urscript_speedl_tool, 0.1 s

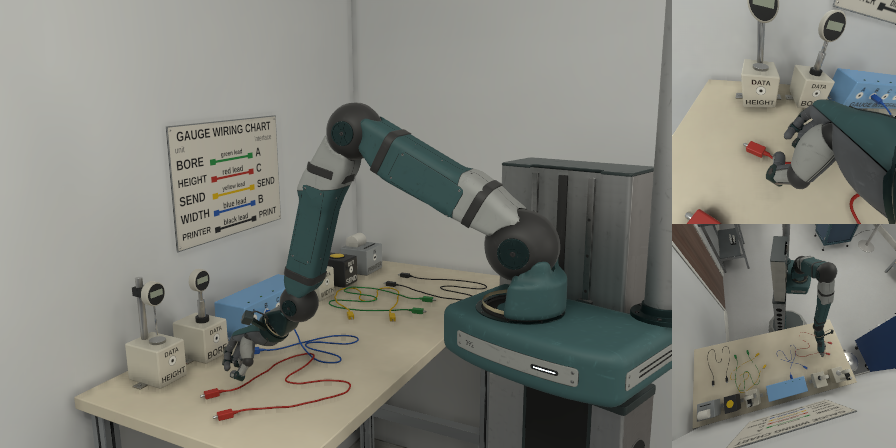R -241 591 1251, -44 87 -23, -46 0 89, 14, tips 17 26 106, 17 68 108, 6 43 74. Base. Camera 626, -1 22 98, 100 3 0

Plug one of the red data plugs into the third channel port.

speedl(in_tool([0.021, -0.001, 0.047, 0.04, -0.01, -0.07]), a=5)
rq_move(221)
set_thumb([0.001, 0.022, 0.000])
set_index([-0.005, -0.010, -0.002])
set_middle([0.000, 0.000, 0.000])
set_base([0.000, 0.000, 0.00])
